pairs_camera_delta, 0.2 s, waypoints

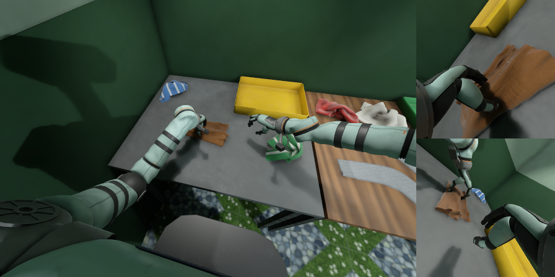R 194 -42 637, -22 31 92, -61 -78 12, 31, tips 13 18 104, 18 61 105, 3 61 105. L -32 -43 738, 3 58 81, -31 78 -55, 47, tips 13 -13 104, 18 -71 105, 3 -74 105. Base. Head 14 49. Camera 1381, -3 -58 -81

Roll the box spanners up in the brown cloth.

R: position x=+0 y=+0 z=+1 rotation rx=-0.1 ry=+0.4 rz=+0.7 thumb thumb_x=+0 thumb_y=+0 thumb_z=+0 index index_x=+0 index_y=+0 index_z=+0 middle middle_x=+0 middle_y=+0 middle_z=+0 | L: position x=-1 y=-1 z=-3 rotation rx=+0.1 ry=+0.0 rz=+0.0 grip=-25 thumb thumb_x=+1 thumb_y=-15 thumb_z=-2 index index_x=+0 index_y=+13 index_z=-1 middle middle_x=+0 middle_y=+10 middle_z=-1 | base forward=+0 left=+0 turn_left=+0.0 | head pan=-0.1 tilt=+0.0
